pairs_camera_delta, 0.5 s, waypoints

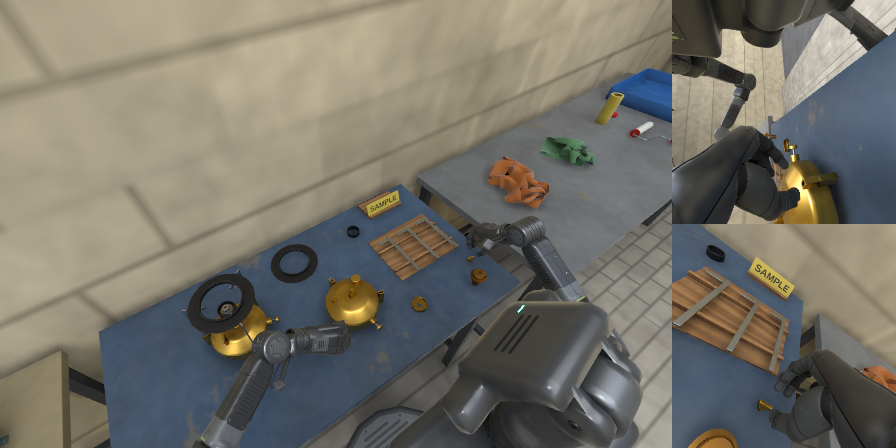R 472 86 1062, 5 68 74, -36 -67 64, 22, tips 15 28 125, 24 65 126, 6 66 126, -10 40 66, -22 39 60. L 7 300 866, 28 -3 96, -95 -14 28, 15, tips 15 -26 125, 15 -68 125, 7 -43 74, -10 -40 66, -22 -39 60. Base. Camera 939, -5 -67 -74

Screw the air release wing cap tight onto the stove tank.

R: position x=+0 y=+30 z=+41 grip=-1 thumb thumb_x=+0 thumb_y=+0 thumb_z=+0 index index_x=+0 index_y=+0 index_z=+0 middle middle_x=+0 middle_y=+0 middle_z=+0 ring ring_x=+0 ring_y=+0 ring_z=+0 little little_x=+0 little_y=+1 little_z=+0 | L: position x=+0 y=+0 z=+0 rotation rx=+0.0 ry=+0.0 rz=+0.0 grip=+1 thumb thumb_x=-1 thumb_y=-1 thumb_z=+0 index index_x=+0 index_y=+0 index_z=+0 middle middle_x=+0 middle_y=+0 middle_z=+0 ring ring_x=+0 ring_y=+0 ring_z=+0 little little_x=+0 little_y=+0 little_z=+0 | base forward=+0 left=+0 turn_left=+0.0
